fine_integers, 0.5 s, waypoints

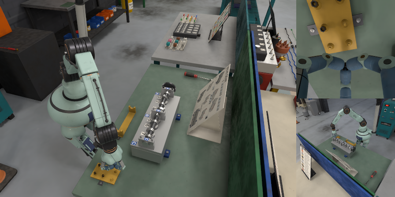R 382 -356 75, 0 0 -100, 66 75 0, 5, tips 0 -11 132, 9 5 131, -8 5 132. Base. Camera 714 -770 945, -26 70 -66, 94 33 -2
38199,-35553,7550,-11081,-29387,36,464,0,-1115,13170,872,498,13141,-846,487,13156,0,0,0

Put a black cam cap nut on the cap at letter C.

39939,-27491,17127,1623,-31280,94,0,0,-373,12676,59,-8,12535,94,7,12480,0,0,-1
